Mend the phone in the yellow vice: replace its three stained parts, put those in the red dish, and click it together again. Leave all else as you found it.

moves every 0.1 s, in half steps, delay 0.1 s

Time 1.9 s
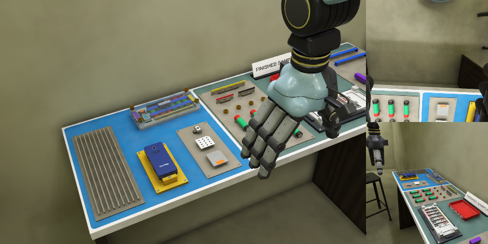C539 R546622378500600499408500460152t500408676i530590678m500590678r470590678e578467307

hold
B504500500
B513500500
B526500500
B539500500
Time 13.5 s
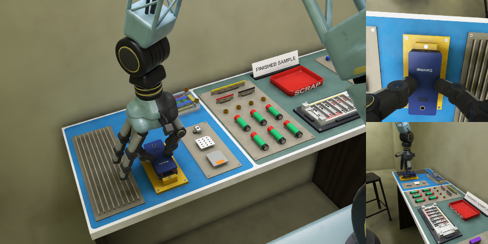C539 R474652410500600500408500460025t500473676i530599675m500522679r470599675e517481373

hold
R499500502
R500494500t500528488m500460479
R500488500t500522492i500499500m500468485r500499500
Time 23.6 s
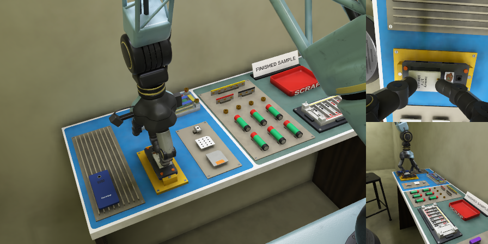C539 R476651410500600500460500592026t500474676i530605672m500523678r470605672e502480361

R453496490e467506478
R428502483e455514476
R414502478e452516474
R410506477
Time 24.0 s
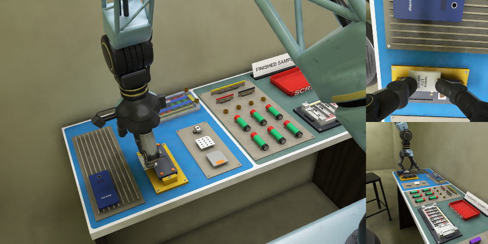C539 R464650407500600500460500592026t500474676i530605672m500523678r470605672e496481357

R416516479
R441528486
R470534493
R490530497
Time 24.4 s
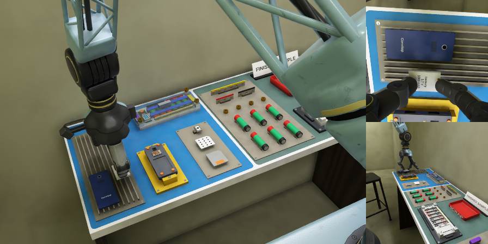C539 R449655403501600500460500592026t500474676i530605672m500523678r470605672e486486353

R497522500
R500512500500500500500
R502506501
hold
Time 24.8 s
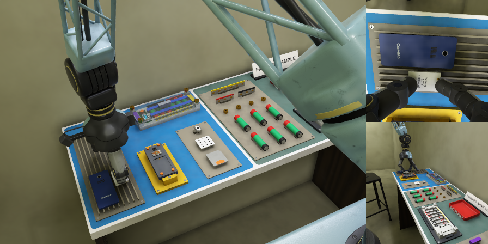C539 R449659403501600500460500592026t500474676i530605672m500523678r470605672e483489355

hold
hold
R500500497
R500502497
R498504499499500502500
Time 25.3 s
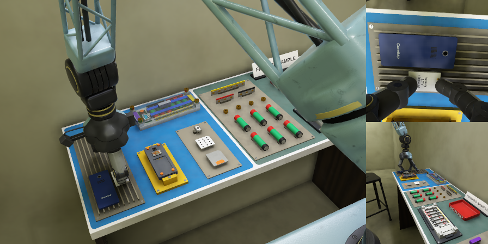C539 R449659403501600500460500592026t500474676i530605672m500523678r470605672e483490355

R500508500
R502508501
R501508498
hold
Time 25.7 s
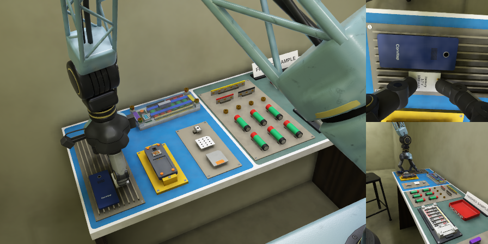C539 R448661403500600499460500592026t500474676i530605672m500523678r470605672e483491357

R500502500
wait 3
R500498500t500505499i500506496m500493498r500506496
Rt500503499m500496498
Rt500499500i500511492m500501500r500511492
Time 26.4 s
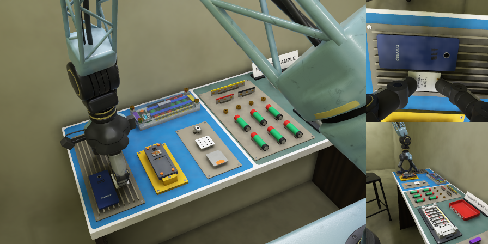C539 R448661403500600499460500592026t500473676i530605672m500522678r470605672e483491357

Rt500497500i500517486m500505500r500517486
hold
Ri500512490r500512490
hold
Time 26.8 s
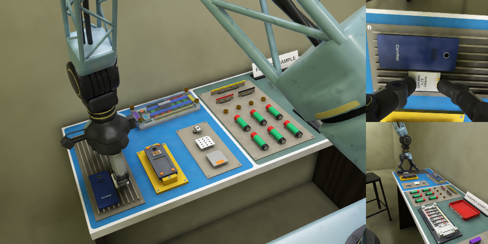C539 R448661403500600499460500592031t500471676i530616664m500526678r470616664e483491357

Ri500508493r500508493
Ri500505496r500505496
Rr500504496
Rr500501499
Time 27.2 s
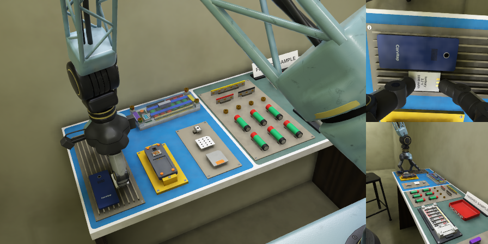C539 R448661403500600499460500592033t500471676i530624658m500527678r470624658e483491357

R500498500
R500488500
R500476500t500501500m500499500
R501472498500496500500t500505500m500495500
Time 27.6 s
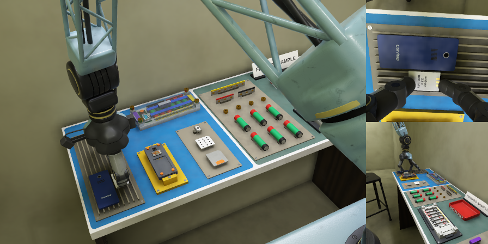C539 R448660403500600499460500592033t500471676i530625657m500527678r470625657e483490356

R503472500500486500500t500508500m500492500
R510470507501464498500t500510500m500490500
R519468514501444498500t500503500i500498501m500496499r500498502
R533476522500434500500i500500499m500499500r500499500
